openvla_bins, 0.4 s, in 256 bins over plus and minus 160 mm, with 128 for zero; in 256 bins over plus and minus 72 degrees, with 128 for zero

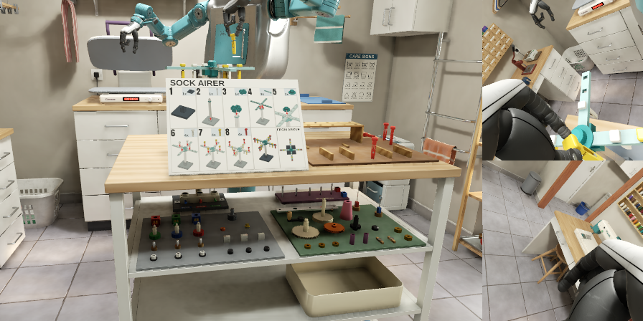R -546 -539 1783, -5 97 23, -59 15 -79, 27, tips 15 18 124, 15 76 125, 6 44 75. L -29 -485 1386, -3 96 27, 89 15 -43, 6, tips 15 -33 123, 16 -63 125, 7 -45 63. Base. Camera 1208, 2 -96 -27

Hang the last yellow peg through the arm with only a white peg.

128 128 128 128 128 128 71 128 128 128 128 128 128 128 128 128 65 115 166 129 79 115 0 128 128 128 128 128 128 128 128 128 128 128 128
